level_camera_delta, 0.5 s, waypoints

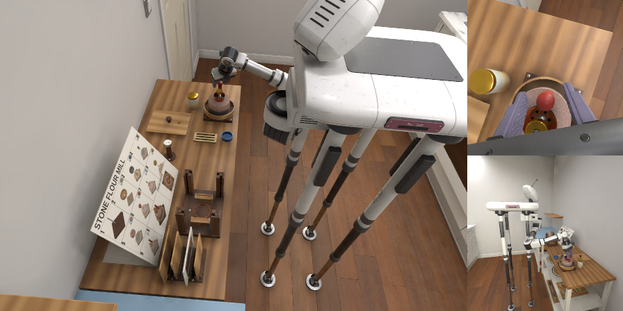R -21 922 1219, -18 91 36, 89 -1 46, 50. Base. Camera 1073, 4 77 63, 100 -5 0

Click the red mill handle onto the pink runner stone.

R504437493500500500500 B500500500
